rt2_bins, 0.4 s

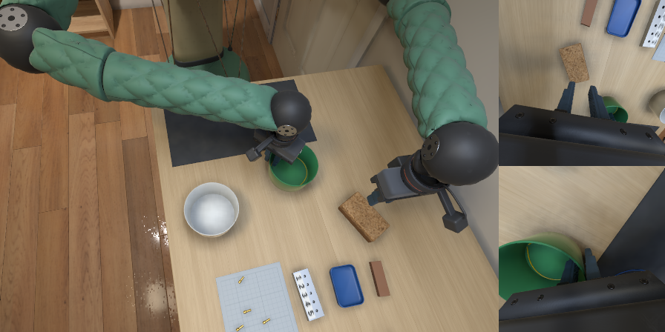R 846 -46 16, 0 1 -100, -83 -56 -1, 13. L 1050 91 146, -1 0 -100, -18 -98 0, 26. Camera 1102 -270 681, -35 22 -91, 35 93 9

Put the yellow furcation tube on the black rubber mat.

0 126 126 130 128 128 128 224 128 128 127 128 128 128 194
